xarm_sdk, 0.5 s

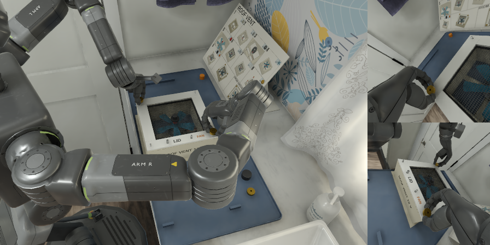R 501 -205 113, 0 -1 -100, -25 97 -1, 18, tips 15 31 124, 23 63 125, 6 65 125, -10 40 59, -21 40 54. L 385 71 112, -1 0 -100, -68 -73 1, 17, tips 16 -31 124, 23 -64 126, 6 -62 125, -10 -40 61, -21 -40 55. Base. Camera 38 -630 822, 42 53 -74, 80 -61 2
right.set_servo_cartesian([501.4, -205.4, 112.5, -179.2, -0.2, -165.7])
right.set_gripper_position(156)
right.move_thumb(14.6, 31.3, 124.0)
right.move_index(23.3, 63.4, 124.8)
right.move_middle(6.2, 64.5, 124.8)
right.move_ring(-9.8, 40.1, 59.4)
right.move_little(-21.2, 39.5, 53.7)
left.set_servo_cartesian([384.7, 71.5, 112.0, 179.7, 0.1, -42.8])
left.set_gripper_position(151)
left.move_thumb(16.0, -30.9, 123.9)
left.move_index(23.4, -64.0, 125.6)
left.move_middle(5.9, -61.8, 124.9)
left.move_ring(-9.7, -40.2, 61.0)
left.move_little(-21.2, -39.9, 55.5)
base.move(0.0, 0.0, 0.0)

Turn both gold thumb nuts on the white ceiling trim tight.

right.set_servo_cartesian([501.6, -204.4, 112.4, -179.7, 0.3, -218.0])
right.set_gripper_position(21)
right.move_thumb(15.8, 40.4, 120.9)
right.move_index(23.1, 60.2, 124.1)
right.move_middle(6.0, 60.4, 123.4)
right.move_ring(-9.8, 41.5, 56.6)
right.move_little(-21.4, 41.1, 51.5)
left.set_servo_cartesian([384.1, 72.6, 112.2, 179.7, 0.0, -94.7])
left.set_gripper_position(12)
left.move_thumb(15.0, -43.4, 120.4)
left.move_index(22.5, -57.4, 123.5)
left.move_middle(6.0, -56.6, 123.0)
left.move_ring(-9.7, -40.7, 57.6)
left.move_little(-21.4, -41.1, 52.0)
base.move(0.0, 0.2, 0.0)
